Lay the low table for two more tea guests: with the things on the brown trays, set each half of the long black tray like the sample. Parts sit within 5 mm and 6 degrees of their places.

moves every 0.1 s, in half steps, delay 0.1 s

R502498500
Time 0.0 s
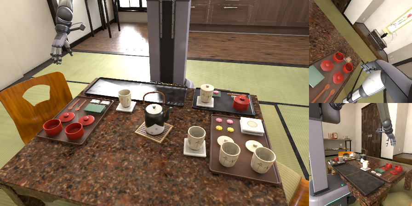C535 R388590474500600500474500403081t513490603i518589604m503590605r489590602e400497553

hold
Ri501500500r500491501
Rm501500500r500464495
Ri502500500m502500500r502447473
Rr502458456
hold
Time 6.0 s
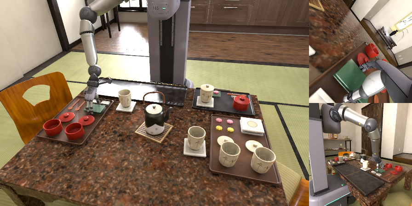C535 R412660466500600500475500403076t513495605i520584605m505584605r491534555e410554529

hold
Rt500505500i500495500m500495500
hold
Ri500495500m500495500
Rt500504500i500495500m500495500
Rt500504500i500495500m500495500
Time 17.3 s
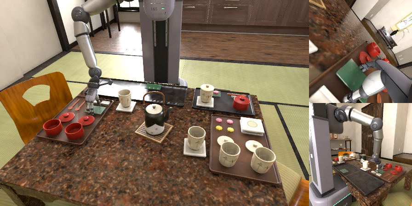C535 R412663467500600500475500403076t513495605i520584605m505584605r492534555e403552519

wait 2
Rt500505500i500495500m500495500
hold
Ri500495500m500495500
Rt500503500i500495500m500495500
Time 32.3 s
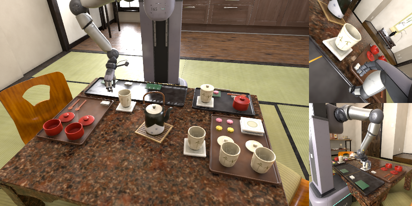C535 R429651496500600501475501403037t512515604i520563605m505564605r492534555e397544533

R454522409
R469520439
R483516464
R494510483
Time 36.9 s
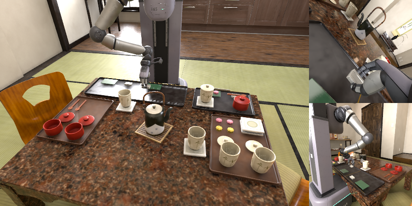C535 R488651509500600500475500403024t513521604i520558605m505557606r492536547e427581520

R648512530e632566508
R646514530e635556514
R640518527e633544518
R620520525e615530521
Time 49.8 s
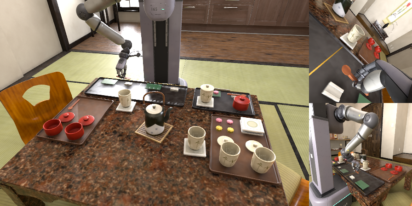C535 R447649533500600500464500407006t512528605i520546606m505547605r492535549e402555547

R526534522500480500500
R513520511
hold
R502504500
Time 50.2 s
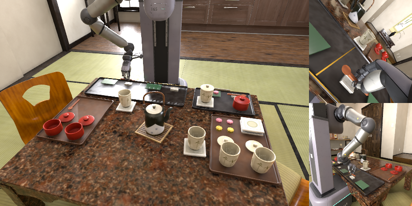C535 R451654537500600500475500403006t512528605i520546606m505547605r492535549e404559548

hold
hold
hold
R500514498500504500500
R500526496500508500500
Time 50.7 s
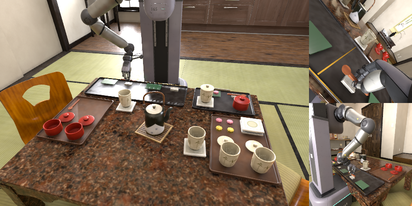C535 R451655537500600500475500403006t512528605i520546606m505547605r492535549e404559547

R500530496500508500500
R500524496
R500514498
hold
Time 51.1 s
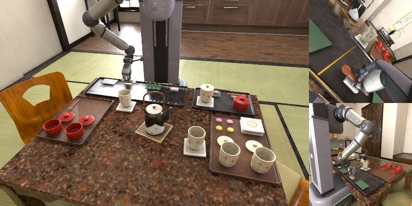C535 R451659537500600500471500404006t512528605i520546606m505547605r492535549e406562547

hold
hold
Rt500508498i499495498
hold
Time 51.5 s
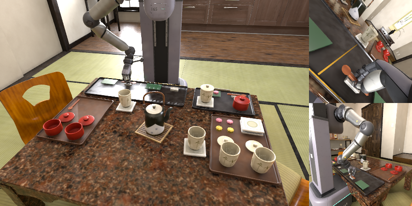C535 R451660537500600500471500404006t512528605i520546606m505547605r492535549e406563547

Rt500506499i499496499m500497499
Rt500502500i500499500m500499500
Rt501500500i500501500m500501500
Rt501498500i500503500m500502500
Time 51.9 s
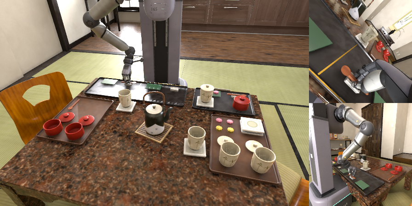C535 R451660536500600500471500404008t512527605i520546606m505548605r492535549e406563547

Rt501497500i500504500m500504500
Rt500496499i500505500m500505500
Rt500498499i500507500m500505500r500499503
Ri500505500r500499504
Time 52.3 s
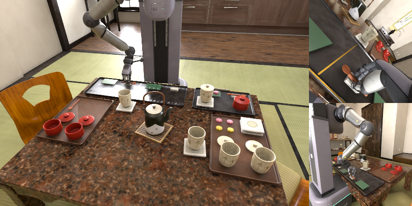C535 R451660537500600500471500404017t512523605i520552606m505553605r492535550e406563547

Rm500502500r500499504
Rr500499503
R500496500r500500503
R500480500r500500502
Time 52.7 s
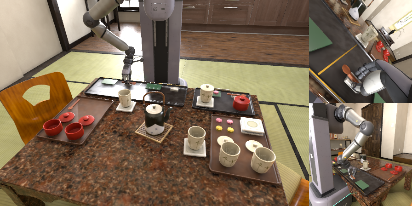C535 R451660537500600500471500404019t512523604i520555606m505554605r492534554e406563547

R498462498500502500500t500501500
R483446486500512500500
R463438470500524500500
R442438456500536500500
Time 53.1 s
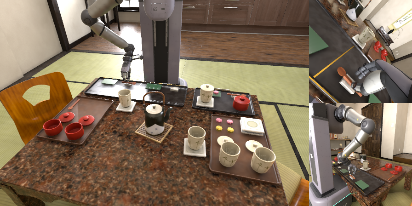C535 R449653535500600500466500406018t513524604i520555606m505555605r492534555e403557547

R427442445500546500500
R417450440500550500500
R413458438500552500500
R412466436500552500500
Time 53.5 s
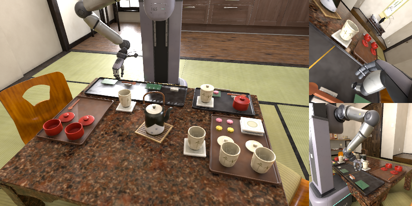C535 R435644525500600500440500420018t513524604i520555606m505555605r492534555e398546544

R410476435500552500500
R408484433500552502500
R406492431500552502500
R404496431500554502500
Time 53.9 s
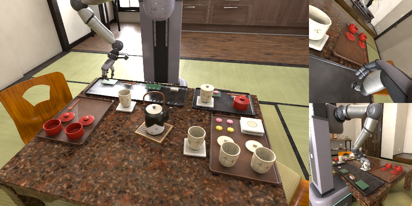C535 R422642515500600500422500437018t513524604i520555606m505555605r492534555e396539542

R404500431500554500500
R402502429500554500500
R404504429500552500500
R404508431500552500500
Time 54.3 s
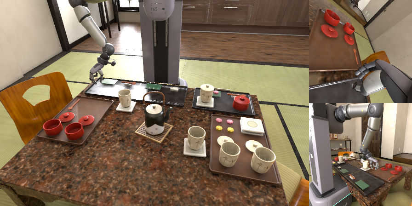C535 R406642504500600500407500462018t513524604i520555606m505555605r492534555e395537540

R408512431500552500500e504522482
R410520433500552500500e508538479
R412528436500554500500
R413538438500554500500
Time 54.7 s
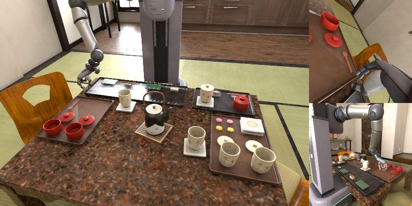C535 R391645493500600500400500491018t513524604i520555606m505555605r492534555e396541537

R417546438500552500500
R427550445500546500500
R438550454500540502500
R457540468500528502500
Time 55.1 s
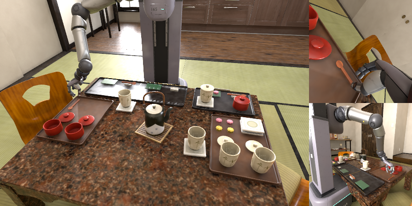C535 R379653484501600500402501517018t513524604i520555606m505555605r492534555e401552530

R474528482500518502500
R487516493
hold
hold
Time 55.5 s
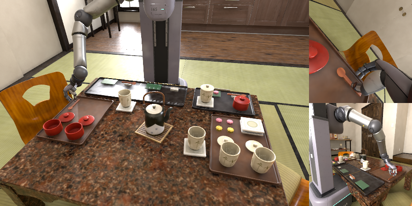C535 R376657482500600500403500525018t513524604i520555606m505555605r492534555e403557526

hold
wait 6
R504510498t500499500
R506522499
R510530497
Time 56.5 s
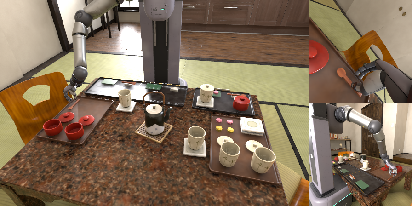C535 R376658482500600500403500525018t512524604i520555606m505555605r492534555e404558525

R510530497
R508524499
R506518499
hold
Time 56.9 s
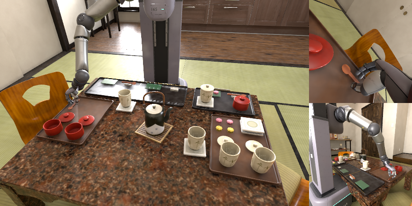C535 R377663481500600500403500525019t512523604i520555606m505555605r492534555e407561524

hold
hold
hold
Rt500505500i500494500m500495500
hold
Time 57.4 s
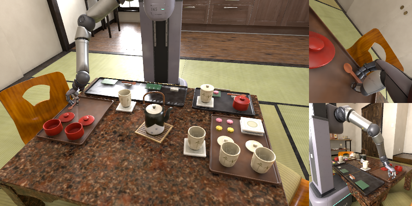C535 R377663481500600500403500525017t512524604i520554606m505554605r492534555e407562523

Ri500494500m500495500
Rt500504500i500493499m500495499
Rt500504500i500493499m500495500
Rt500499500i500496500m500497500
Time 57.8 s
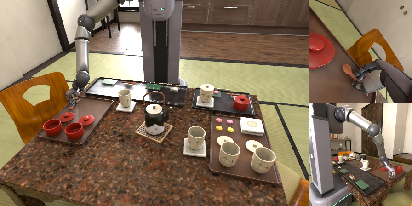C535 R377663481500600500403500525007t512528605i521547606m505548605r492534555e407562523

Rt501504499i499498499m500499499
Rt501508497i499497498m500498498r500500497
R504490500
R510472503500498500500t501509498i499496499m500497499
